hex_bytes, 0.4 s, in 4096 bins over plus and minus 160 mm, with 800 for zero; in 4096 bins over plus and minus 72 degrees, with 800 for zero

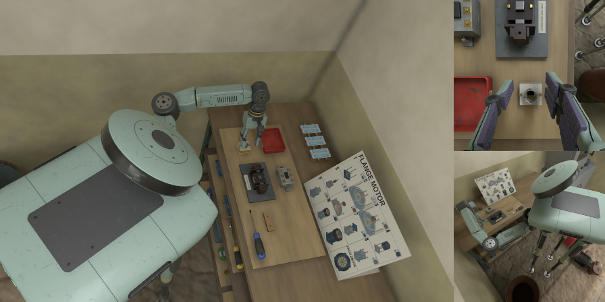R 337 1235 837, 6 95 -29, -98 0 -21, 49. Base. Camera 1341, 16 83 53, 98 -19 0

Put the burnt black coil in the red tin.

BBD7839187FB8807FE703800800800
